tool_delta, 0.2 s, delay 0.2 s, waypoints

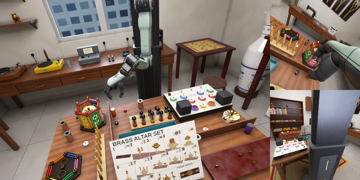R -190 569 781, -8 100 -5, -99 -9 -14, 47, tips 20 23 149, 31 89 150, 8 89 150, -13 49 79. Base. Camera 818, -6 56 82, 99 10 0

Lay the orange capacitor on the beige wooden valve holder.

R469520514497500533501t500500500i500500500m500500500r501499501
